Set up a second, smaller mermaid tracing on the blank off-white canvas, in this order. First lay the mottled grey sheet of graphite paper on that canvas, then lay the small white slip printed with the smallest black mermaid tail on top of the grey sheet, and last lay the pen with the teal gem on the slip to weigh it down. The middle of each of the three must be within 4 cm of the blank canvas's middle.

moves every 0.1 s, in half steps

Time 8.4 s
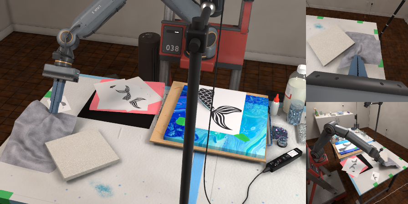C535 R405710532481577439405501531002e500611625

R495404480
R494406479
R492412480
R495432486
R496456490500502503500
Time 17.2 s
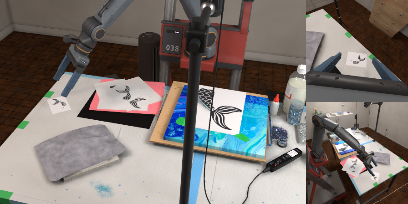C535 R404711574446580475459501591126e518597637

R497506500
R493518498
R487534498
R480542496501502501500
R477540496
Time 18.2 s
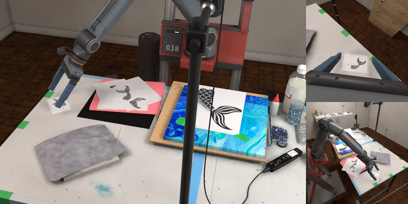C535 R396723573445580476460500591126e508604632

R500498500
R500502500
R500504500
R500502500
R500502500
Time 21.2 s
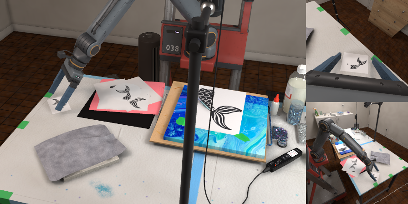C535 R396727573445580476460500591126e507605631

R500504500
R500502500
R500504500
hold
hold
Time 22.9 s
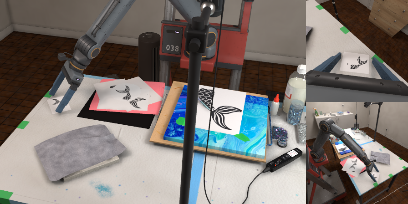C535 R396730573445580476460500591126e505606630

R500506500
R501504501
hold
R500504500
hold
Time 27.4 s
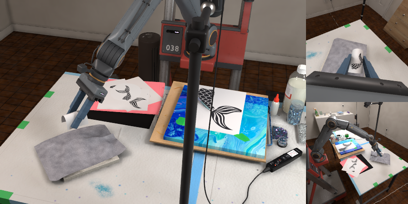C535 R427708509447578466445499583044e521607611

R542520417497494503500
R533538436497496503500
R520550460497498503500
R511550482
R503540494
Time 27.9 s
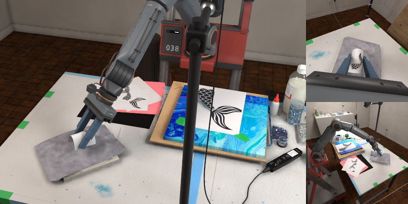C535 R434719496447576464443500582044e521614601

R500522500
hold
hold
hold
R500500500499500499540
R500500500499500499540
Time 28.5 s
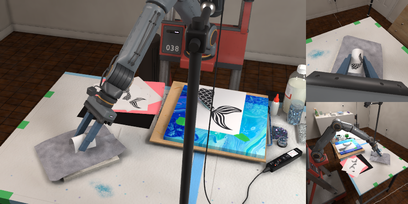C535 R434721496447576463443501582044e520614600

R500500500500500500540
R500500500500500500540
R500500500500500500540
R500498500500500500540
R500500500500500500536
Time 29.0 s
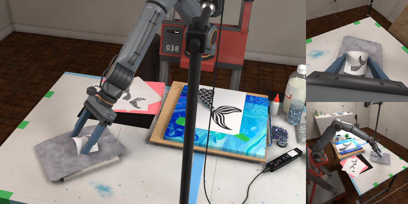C535 R434721496447576463443501582084e520614600

R500500500
hold
hold
hold
hold
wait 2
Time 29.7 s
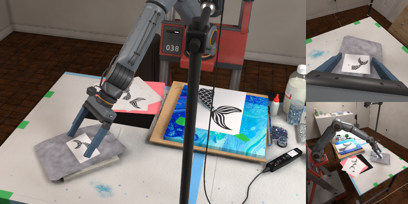C535 R434721496447576463443501582120e520614600

R506482503
R511460509501500501500
R522434515500498503500
R535424522500494503493
R554426534500486508500
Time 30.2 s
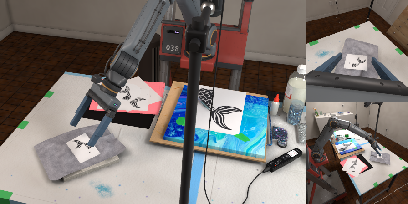C535 R438708500446575462441499581120e525607607

R569444542501480513486
R581464545500472514500
R585484547498468513480
R589494548497466508500
R589498548497464506493
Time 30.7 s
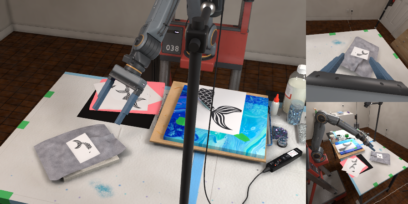C535 R460699512450568447423492563100e539594627

R590498550496464501500
R592500548496464498493
R579502541499468499500
R567504536500474497500
R562506535503476494493
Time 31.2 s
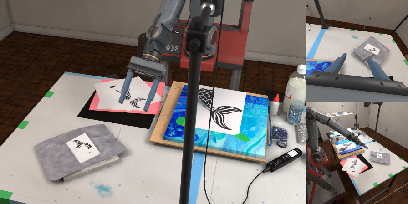C535 R483698523468566432407493537086e548589645

R574504541504470493500
R586502548506466495493
R589500551507466493500
R589502551510464493495
R583502551514464495500
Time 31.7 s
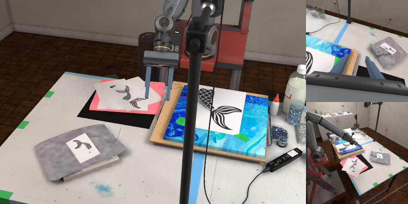C535 R506698536492571430400496507068e556587659

R582500549517466495494
R578500548519466496500
R575500548518466499495
R571500546520468501500
R566502545521468502495
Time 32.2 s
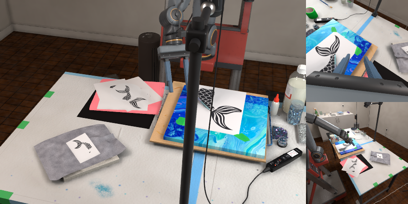C535 R525699549511581442402499479057e562588669

R563508547521470505500
R562516549521470508495
R556530549520474506500
R548540546514482503500
R533540535507490502500
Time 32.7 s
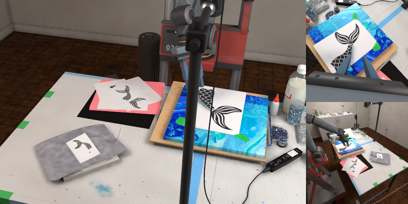C535 R543706563519591463411500454047e563588674

R519534523
R510520510
R503504503
hold
R500500500
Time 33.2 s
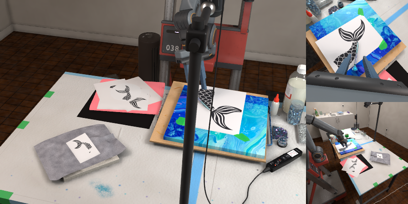C535 R545710566519591464412500452047e562588675

hold
hold
R500500500500500500488
R501502499
R504506496
R506508495
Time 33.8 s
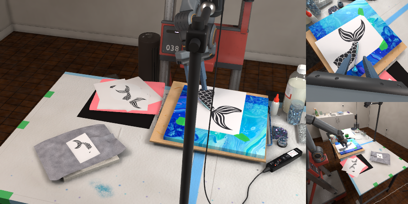C535 R546711566519591464412500452044e562588674

R504508496500498500500
R503508494
R503508494499500499500
R503508494
R504508496
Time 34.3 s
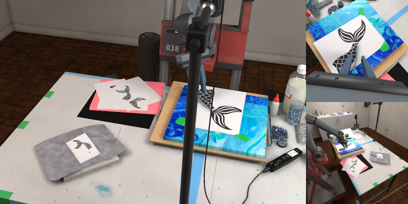C535 R547713564520591464412500452035e561588671

R504508496497498500500
R504506496
R502508496
R501510499
R500510500
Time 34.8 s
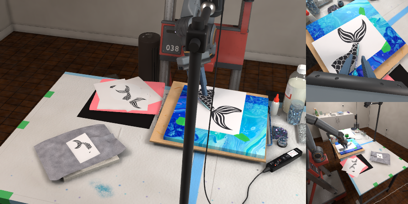C535 R548716564521591463413500451035e560587669

R500510500
R500512500
R500512500
R500512500
R500510500
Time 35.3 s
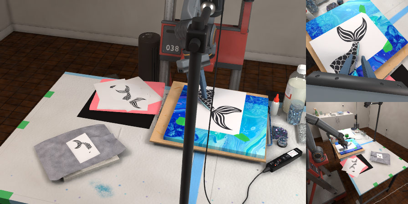C535 R548719563521591463413500451035e559587667

R500510500
R500510500
R500512500
R500512500
R500500500
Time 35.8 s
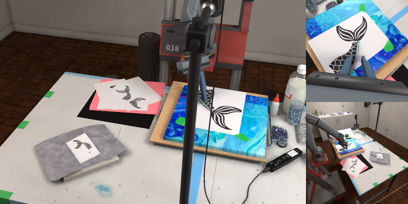C535 R548721564520591463413499451035e559587665

hold
hold
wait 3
R500498500
R500496500500500500490
R500496500500500500465
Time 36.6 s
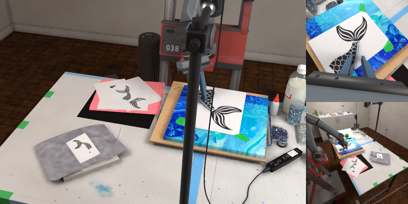C535 R548720563520591463413500451035e559587665

hold
hold
hold
hold
hold
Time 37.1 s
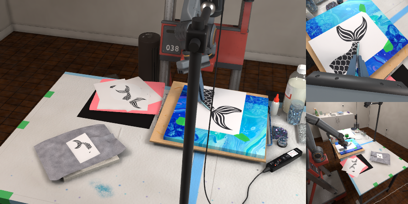C535 R548720563520591463413500451008e559587666

hold
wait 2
R500482500
R499460499
R486440491501504499500
R470434479503506497500
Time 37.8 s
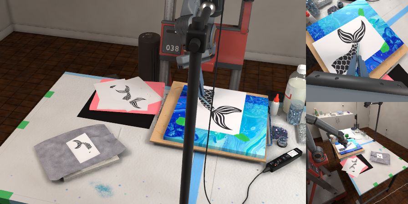C535 R547712563520591463412500452008e561588671

R446446466507510496500
R427468454510512496500
R414488446509512497500
R410498445506514497500
R411502443504512499500
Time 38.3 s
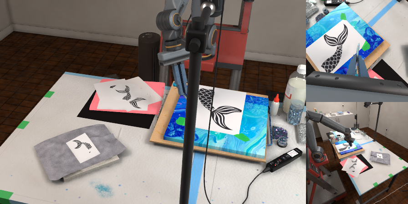C535 R526704551521592467408507462008e554587655

R411502443504510499500
R411502443503510497500
R409502443501510499500
R410502442500508500500
R410502442500506500500
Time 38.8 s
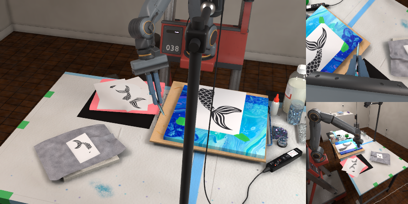C535 R502704535520593469405510470008e540592635

R410502442499506501500
R410500442
R410500442497504503500
R410502442497504503500
R409502440497504503500
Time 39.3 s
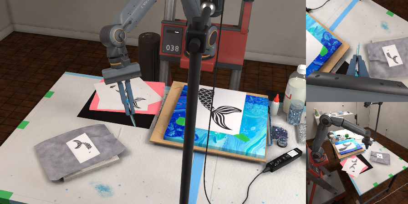C535 R476705519518593467404510474008e525601619

R410502442494504503500
R410500442493504504500
R409500440494502505500
R409508440494502505500
R413514445493502507500
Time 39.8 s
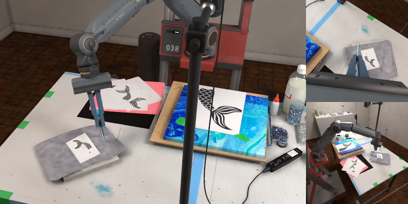C535 R451705504515592464403506475008e509616606

R427530451493502507500
R443548460493502507500
R463558475
R481558488
R493552496
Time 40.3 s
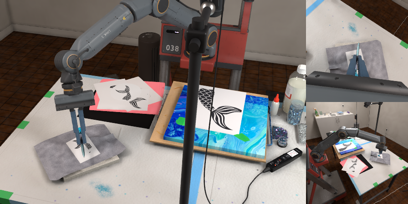C535 R437718495511591460403501476008e500630598

R499540499499500501500
R500520500
R501506501
hold
hold
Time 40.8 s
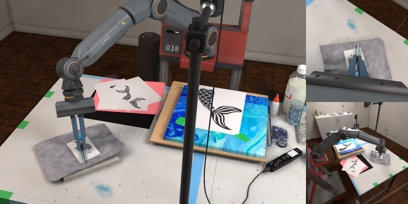C535 R437724495510591459403500476008e499631598

hold
R500500500
R500504500
R500510500
R500512500
R500510500
R500510500
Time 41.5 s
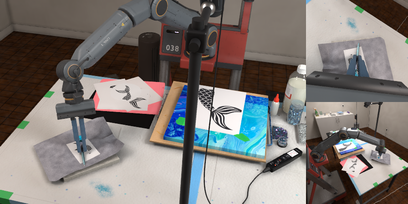C535 R437726495510591459403500476008e499631597

R500512500
R500500500
hold
hold
hold
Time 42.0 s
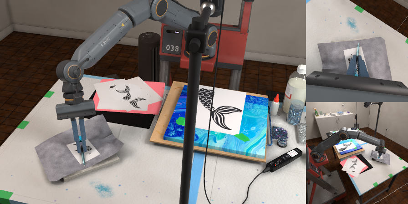C535 R437726495511591459403500476008e499632597

hold
hold
R500498500
R501498501500500500527
hold
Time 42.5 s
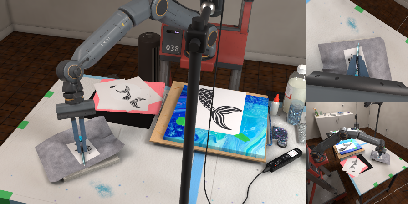C535 R437726495511591459403500476008e499631597

hold
hold
hold
hold
hold
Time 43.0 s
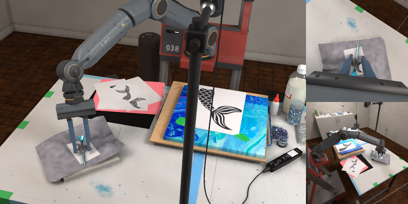C535 R437726495511591459403500476035e499631597

hold
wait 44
R498484504
R497466511500500500510
R495444521
R492430529500500500525
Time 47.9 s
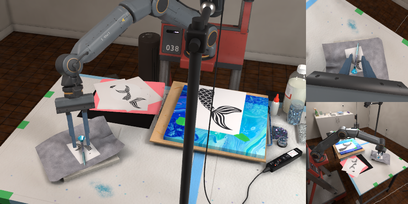C535 R436719497510591459403500476035e500628600

R490418539
R487418545500500500521
R489422546
R490432542501500499505
R490448531
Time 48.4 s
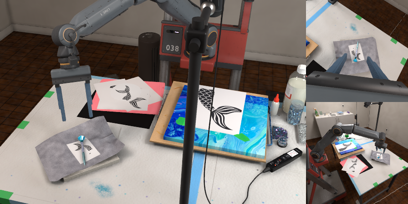C535 R434698509510590459403500476080e503618609

R494468520
R498484510
hold
R500500500
hold
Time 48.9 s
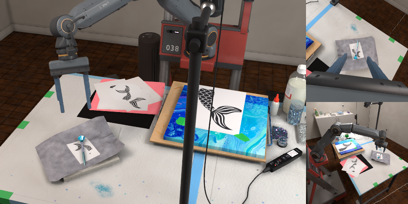C535 R433693512510591459403501476080e503617611

hold
hold
hold
hold
hold
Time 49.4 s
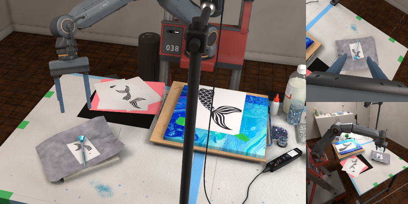C535 R433693512510591459403501476080e503617611

done
